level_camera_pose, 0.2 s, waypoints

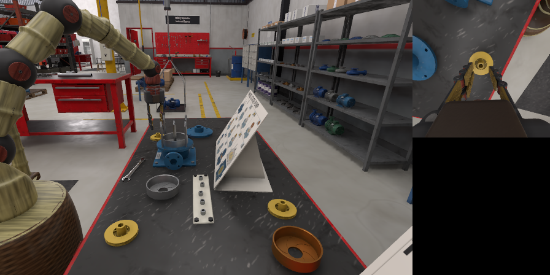R -250 363 1113, 1 100 1, -91 1 -41, 40. Camera 435, 0 36 93, 100 -1 0
R437591528501600501409501459040

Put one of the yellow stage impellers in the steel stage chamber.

R437592528501600501409501460040
